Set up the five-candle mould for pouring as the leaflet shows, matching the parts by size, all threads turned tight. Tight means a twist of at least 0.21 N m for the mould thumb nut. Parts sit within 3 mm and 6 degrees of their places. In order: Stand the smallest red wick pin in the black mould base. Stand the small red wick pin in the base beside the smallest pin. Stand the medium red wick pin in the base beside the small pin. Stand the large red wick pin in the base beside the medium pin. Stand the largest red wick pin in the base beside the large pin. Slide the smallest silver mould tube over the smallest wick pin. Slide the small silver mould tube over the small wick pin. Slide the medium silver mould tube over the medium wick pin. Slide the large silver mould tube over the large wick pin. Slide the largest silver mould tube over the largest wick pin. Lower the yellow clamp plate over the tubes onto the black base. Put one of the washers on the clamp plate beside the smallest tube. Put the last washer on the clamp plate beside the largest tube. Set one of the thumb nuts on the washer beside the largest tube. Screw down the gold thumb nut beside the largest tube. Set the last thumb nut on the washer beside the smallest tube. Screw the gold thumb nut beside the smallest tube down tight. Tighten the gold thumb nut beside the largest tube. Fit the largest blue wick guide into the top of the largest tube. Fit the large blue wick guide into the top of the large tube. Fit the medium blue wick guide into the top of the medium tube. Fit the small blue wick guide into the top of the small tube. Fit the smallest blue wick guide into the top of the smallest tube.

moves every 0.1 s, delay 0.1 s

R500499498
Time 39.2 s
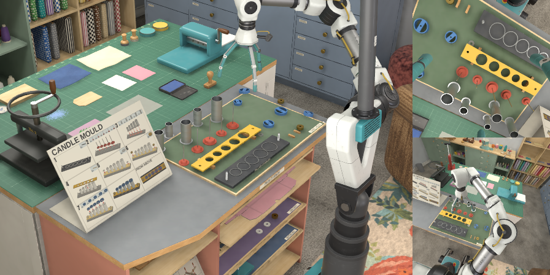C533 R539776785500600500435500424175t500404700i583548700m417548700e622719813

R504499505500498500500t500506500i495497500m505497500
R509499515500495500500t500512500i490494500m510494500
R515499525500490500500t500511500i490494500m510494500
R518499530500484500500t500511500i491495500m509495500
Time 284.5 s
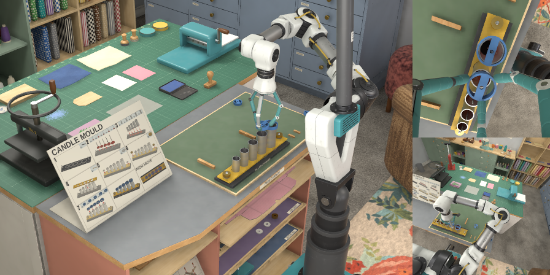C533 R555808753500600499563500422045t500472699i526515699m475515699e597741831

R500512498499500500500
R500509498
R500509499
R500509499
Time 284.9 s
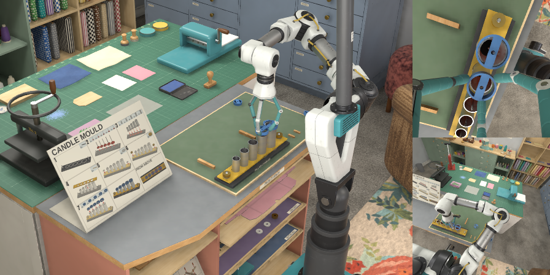C533 R555813753500600499563499422045t500472699i526515699m475515699e597744832

R500510499
hold
hold
R501500498i491497498
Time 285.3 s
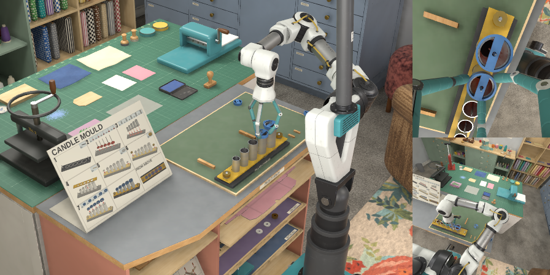C533 R555817753500600498563499422045t500472699i526515699m475515699e596745832

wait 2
Rt500504500i494497499m506497499
Rt500501500i498499500m502499500
Rt500499500i501500500m500501500
R500500499i501501500m499501500
Rt500498500i502501500m499501500
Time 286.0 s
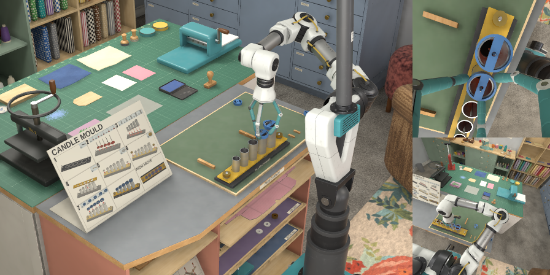C533 R555817753500600498563499422048t500470699i527516699m474516699e596745832

R500497499t500498500i502501500m498501500
R500484499t500494500i505503500m495503500
R500469501t500492500i506503500m493504500
R502456510
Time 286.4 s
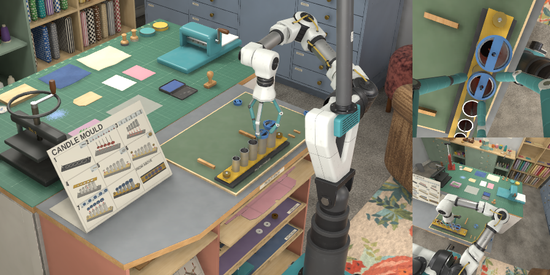C533 R555814753500600498563499422057t500465699i531518699m470518699e597745832

R505453522501499500500m497501500
R508467532501494500500
R509484536501487500500
R508500535500482500500
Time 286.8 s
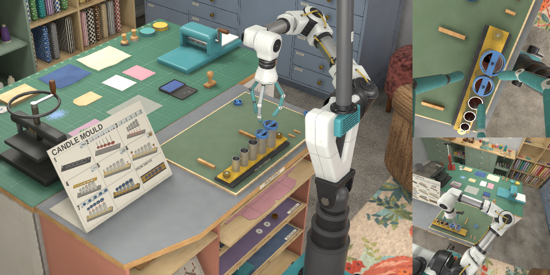C533 R557801761499600499566499425065t500461699i534519699m466520699e604740834

R507507533500479500500e528521518
R507510531501478500500e526521516
R507511529501477500500e526519514
R507512529501477500500
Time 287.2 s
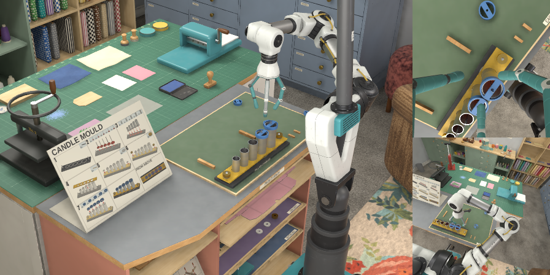C533 R560803773500600499583499444065t500461699i534519699m466520699e614747840

R507511530501477500500
R507511529501477500500
R507511529501477500500
R507512529501478500500
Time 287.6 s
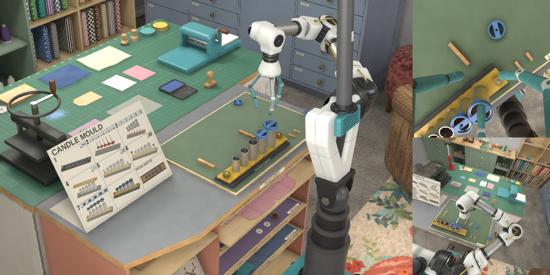C533 R562808784500600499595500469065t500461699i534519699m466520699e623754845

R507512530501478500500
R507512529501477500500
R507513529501477500500
R506515528501477500500
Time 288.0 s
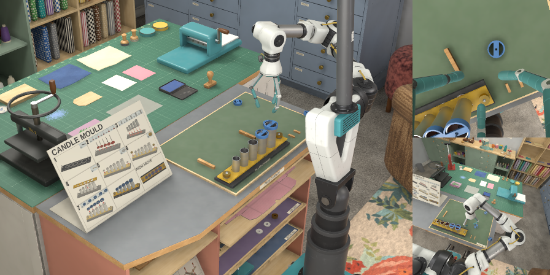C533 R565812795500600499600500496065t500461699i534519699m466520699e631760847

R506519527500478500500
R506528526500482500500
R506537526500488500500e529520502
R505541519501493500500e526518502
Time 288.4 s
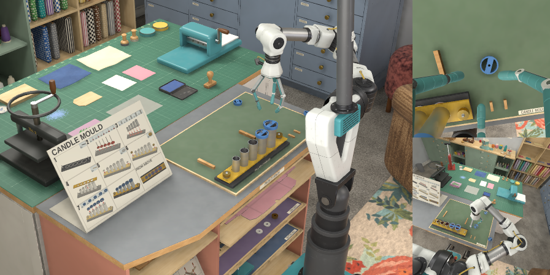C533 R567820805500600499598500520065t500461699i534519699m466520699e640767849

R503538512
R501526504
hold
hold
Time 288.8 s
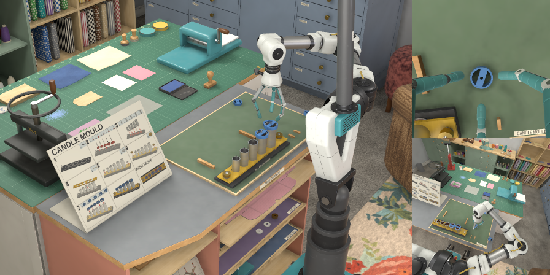C533 R568833810501600500597499524065t500461699i534519699m466520699e645772849

hold
R500510499t500502500i498499500m502499500
R500520499t500504500i496498500m504498500
R500525499t500504500m504497500
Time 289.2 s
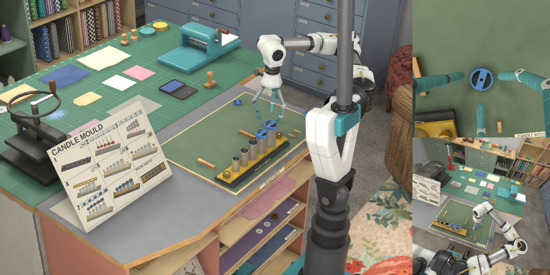C533 R568835810500600500597500524063t500462699i533519699m467519699e645773849

R500520500t500504500i496498500m504498500
R500512499t500503500i496498500m504498500
Rt500508499i490494498m510494498
Rt500502500i498499500m502498500
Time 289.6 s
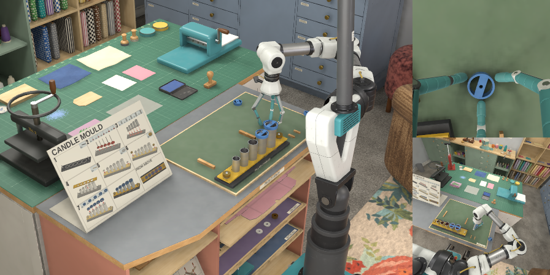C533 R568841810500600500597500524051t500467699i527516699m473516699e646776849

Rt500498501i503502501m497501501
Ri505503501m495503501
Rt500500501i501500500m500501500
Rt500506500i496497500m505498500
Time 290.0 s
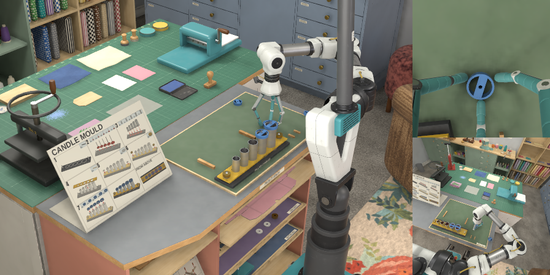C533 R568842810500600500597500524052t500467700i528516699m472516700e646776849

R499498498i496498500m505497500
Rt500504499i496498500m504498500
Rt500504499i496498499m504497499
R499499499t500508498i491495497m509494497
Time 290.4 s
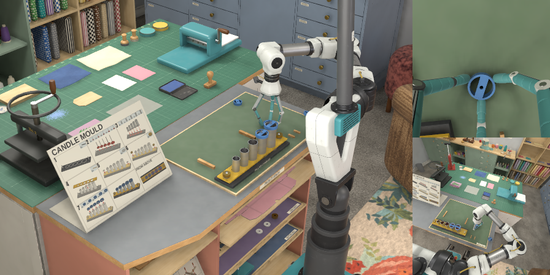C533 R567842810500600500597500524043t500473700i525514700m476514700e646776849

Rt500507498
R500498499t500507498i491495498m509495497
R500495498i492495498
R500484498500502501500
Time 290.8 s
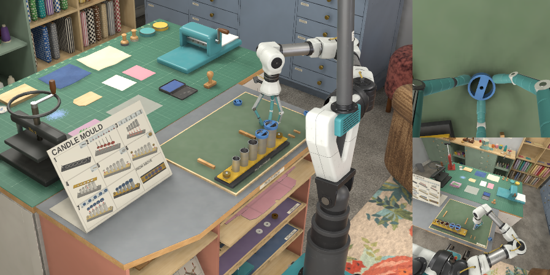C533 R567841810500600500597500524041t500474699i524514699m477514699e646776849

R500470498500505501500m509495498
R500454498500511500500
R500444496500517499500e496475499
R496440488500522500500
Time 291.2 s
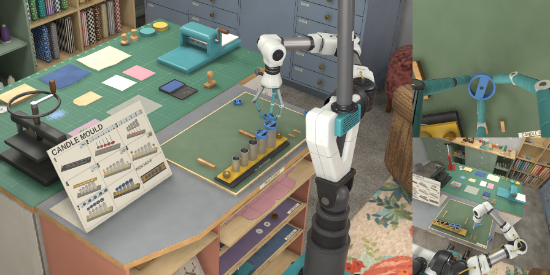C533 R567831810500600500599500516041t500474699i524514699m477514699e646773849

R493443477500524500500
R489453462500524500500
R485467451500524499500
R483480442500524499500
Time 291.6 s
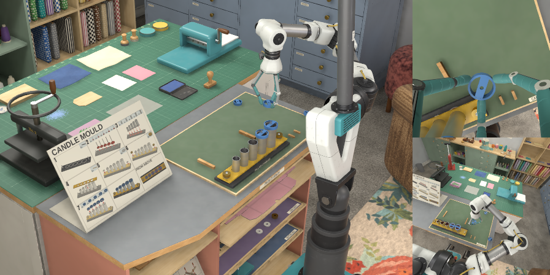C533 R565812802499600500599501488041t500474699i524514699m477514699e638763848

R482488438500524499500
R481492437500524500500e448478484
R481494437500524500500e449478481
R482495437500524500500e450476477
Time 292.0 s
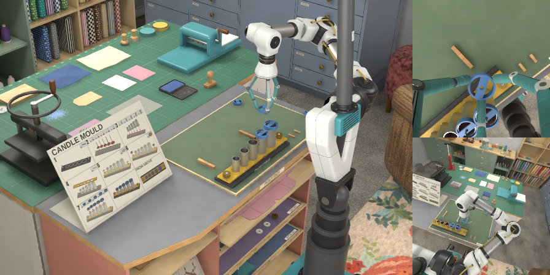C533 R558808781500600501592500460041t500474699i524514699m477514699e619755844

R482495437499524500500
R482495436499524501500
R481495437499525501500
R483497441500522500500
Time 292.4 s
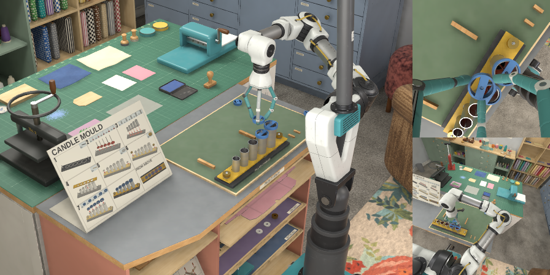C533 R551807759500600500576500436041t500474699i524514699m477514699e600746834

R485499449500519500500
R490500464499513500500
R495500480
hold
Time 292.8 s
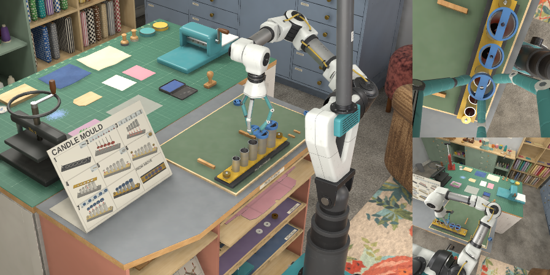C533 R546806743501600501561500421041t500474699i524514699m477514699e586740822

hold
hold
R501500499
R500507499t500506499i491495498m510495497
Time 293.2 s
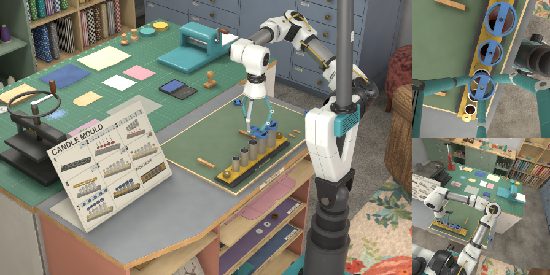C533 R546807743500600500560500420041t500474699i524514699m477514699e585740822

R500515499
R500520499499499499500
R500520498
R500515498
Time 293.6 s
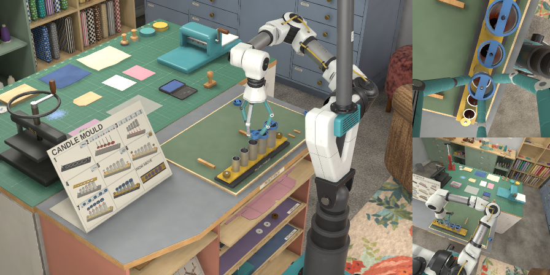C533 R546812743501600499561499421041t500474699i524514699m477514699e584742822

R500512498
R500509498
R500509499
R500510499
